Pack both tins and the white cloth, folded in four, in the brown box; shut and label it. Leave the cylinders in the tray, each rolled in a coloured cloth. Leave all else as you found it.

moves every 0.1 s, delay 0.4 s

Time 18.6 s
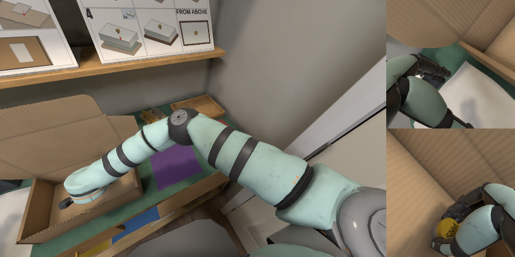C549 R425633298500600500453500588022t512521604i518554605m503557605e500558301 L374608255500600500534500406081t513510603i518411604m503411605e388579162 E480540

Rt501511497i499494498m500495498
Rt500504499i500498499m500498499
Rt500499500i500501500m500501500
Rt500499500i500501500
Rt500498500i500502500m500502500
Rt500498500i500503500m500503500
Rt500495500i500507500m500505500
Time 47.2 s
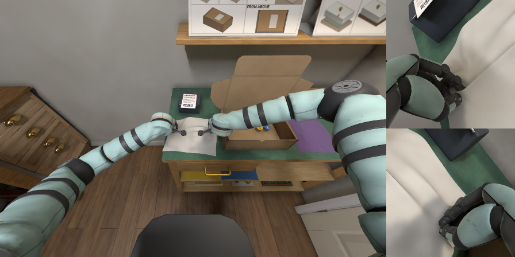C553 R523633347500600501498499600000t513537602i518546604m503549604e582548303 L476634347500600501501501400000t515459600i525454603m504451603e414598282 E500543

R501501499 Lt504480488i496519491m500509496
Rt500490505i499503502m499502502 Li500520490m500510495
R499499500t500493505i499500502m499499502 L499499500500500500500
R499499499500500500500 L500499499
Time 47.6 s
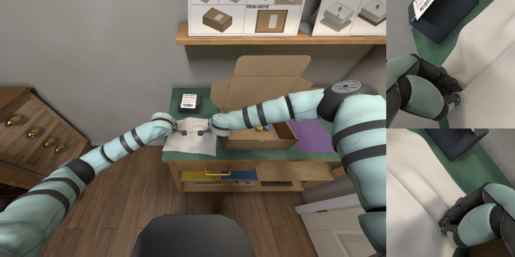C553 R522634347499600501498499600000t512544600i519544604m504546603e582548303 L476633347501600501501501400000t511458600i517451605m504451604e413598282 E500543

Rt501498503i499497501m500497501
Rt501500501i500495499m500495500
Ri500494499m500495500
Ri500494498
